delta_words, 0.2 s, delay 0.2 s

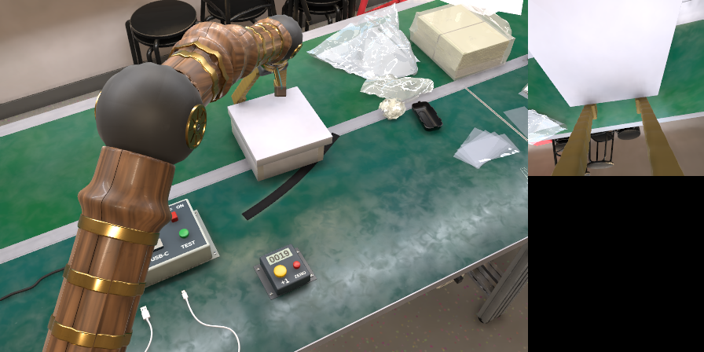R -43 899 1074, -18 86 47, -93 1 -37, 100. Camera 994, -2 76 65, 100 3 0

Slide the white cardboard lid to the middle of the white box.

R up 25 near 2 tipaway 0
